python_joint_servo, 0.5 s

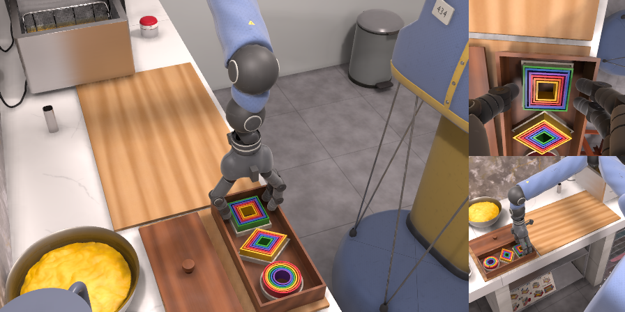R joints 103 16 -111 101 -71 11 2, 718 31 65, -4 0 -100, -99 13 4, 82, tips 0 -52 177, 15 52 178, -15 52 178. Torso joints 642. Base. Camera 1139 753 958, -35 -66 -67, -88 47 0
arm.servo_j([1.795, 0.283, -1.932, 1.763, -1.247, 0.192, 0.027])
arm.gripper.move(0.082)
arm.move_thumb(0.000, -0.052, 0.177)
arm.move_index(0.015, 0.052, 0.178)
arm.move_middle(-0.015, 0.052, 0.178)
torso.move(0.642)
base.move(0.000, 0.000, 0.000)

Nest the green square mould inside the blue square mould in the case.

arm.servo_j([1.856, 0.187, -2.005, 1.566, -1.205, 0.316, -0.070])
arm.gripper.move(0.078)
arm.move_thumb(0.000, -0.051, 0.177)
arm.move_index(0.015, 0.050, 0.178)
arm.move_middle(-0.015, 0.050, 0.178)
